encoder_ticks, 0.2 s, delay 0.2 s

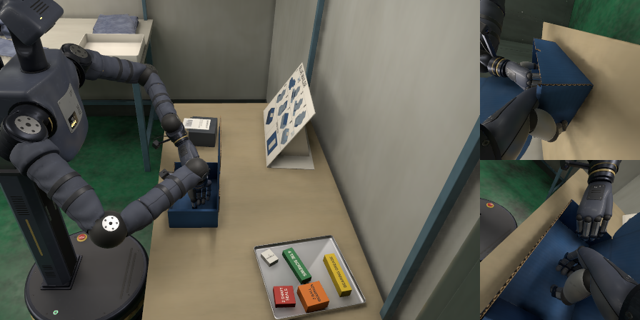R joints 55 35 -66 92 77 -74 -42, 497 -111 802, 1 -22 -98, 0 98 -22, 28, tips 15 25 124, 21 69 125, 4 68 125, -12 68 121, -27 71 109. L joints 54 42 -84 111 31 -35 -17, 513 48 807, 64 0 -77, -1 100 -1, 7, tips 14 -36 123, 20 -58 123, 4 -58 124, -12 -59 121, -28 -60 109. Torso joints 663. Base. Camera 574 -1066 1780, 6 78 -63, 100 -4 4
2670,2443,1297,3094,2928,1206,1573,28,15,25,124,21,69,125,4,68,125,-12,68,121,-27,71,109,2660,2531,1096,3310,2396,1651,1850,7,14,-36,123,20,-58,123,4,-58,124,-12,-59,121,-28,-60,109,663,0,0,2048

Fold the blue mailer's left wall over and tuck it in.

2664,2433,1285,3074,2918,1207,1566,40,15,25,124,23,92,127,5,68,126,-12,68,121,-27,71,109,2628,2524,1095,3276,2349,1693,1845,0,18,-53,117,20,-53,122,4,-56,123,-12,-58,120,-28,-60,109,660,0,0,2048
